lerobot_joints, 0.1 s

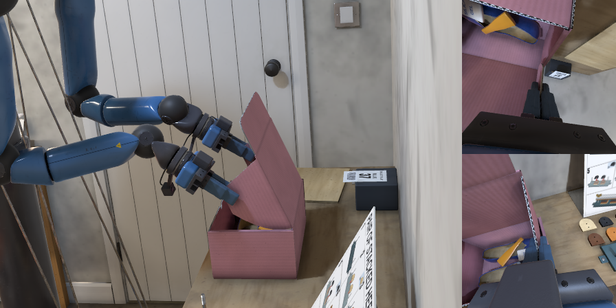R joints -21 -15 112 -28 -48 36, 503 -133 198, 81 -5 -58, -8 -100 -2, 7. L joints -23 -16 112 -30 -48 38, 500 126 199, 82 5 -57, -7 100 -2, 7. Torso joints 824. Base. Camera 818 -1494 801, -21 92 -34, 98 19 -10
{"right_j1.pos": -21.2, "right_j2.pos": -15.3, "right_j3.pos": 111.5, "right_j4.pos": -27.6, "right_j5.pos": -47.7, "right_j6.pos": 36.2, "right_grip.pos": 7, "left_j1.pos": -22.9, "left_j2.pos": -15.5, "left_j3.pos": 111.5, "left_j4.pos": -29.5, "left_j5.pos": -47.6, "left_j6.pos": 38.2, "left_grip.pos": 7, "t1.pos": 824.2, "forward.pos": 0.0, "left.pos": 0.0, "turn_left.pos": 0.0}

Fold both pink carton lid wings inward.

{"right_j1.pos": -21.9, "right_j2.pos": -19.2, "right_j3.pos": 105.2, "right_j4.pos": -42.8, "right_j5.pos": -32.1, "right_j6.pos": 50.9, "right_grip.pos": 0, "left_j1.pos": -24.0, "left_j2.pos": -19.3, "left_j3.pos": 105.0, "left_j4.pos": -46.6, "left_j5.pos": -32.8, "left_j6.pos": 54.9, "left_grip.pos": 0, "t1.pos": 824.2, "forward.pos": 0.1, "left.pos": -0.1, "turn_left.pos": 0.0}
